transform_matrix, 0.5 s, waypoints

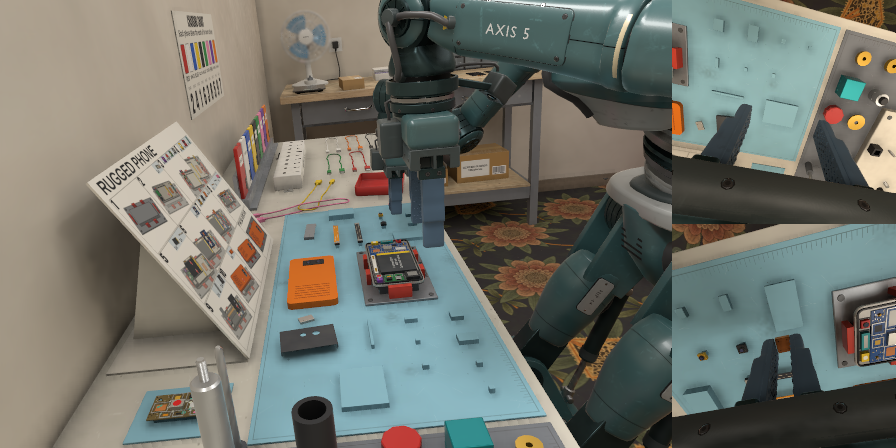R 380 -161 66, 4 0 -100, -1 100 0, 14. L 401 284 199, 0 0 -100, 0 100 0, 62. Base. Camera 497 817 408, 0 -94 -35, -100 3 -9
right matrix: -0.999 -0.007 0.041 0.380 -0.007 1.000 -0.001 -0.161 -0.041 -0.001 -0.999 0.066; gripper: 0.014
left matrix: -1.000 0.003 0.003 0.401 0.003 1.000 0.005 0.284 -0.003 0.005 -1.000 0.199; gripper: 0.062
base: 0.000 0.000 0.000

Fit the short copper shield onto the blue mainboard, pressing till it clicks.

right matrix: -1.000 -0.007 -0.006 0.426 -0.007 1.000 0.003 -0.057 0.006 0.003 -1.000 0.064; gripper: 0.012
left matrix: -1.000 0.003 0.002 0.401 0.003 1.000 0.004 0.284 -0.002 0.004 -1.000 0.199
